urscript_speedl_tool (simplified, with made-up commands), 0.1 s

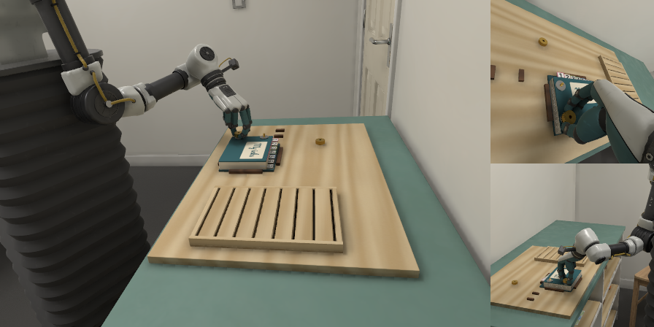R -48 340 931, 0 100 0, 70 0 -71, 17, tips 15 29 125, 24 61 125, 6 62 125, -10 42 56, -22 42 51. Base. Camera 404, -4 43 90, 100 9 0

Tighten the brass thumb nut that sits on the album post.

speedl(in_tool([0.000, 0.000, 0.000, 0.00, 0.00, 0.00]), a=5)
rq_move(249)
set_thumb([0.002, -0.010, -0.004])
set_index([0.006, 0.011, 0.007])
set_middle([0.000, 0.000, 0.000])
set_ring([0.005, 0.015, -0.007])
set_little([0.000, 0.000, 0.000])
set_base([0.000, 0.000, 0.00])
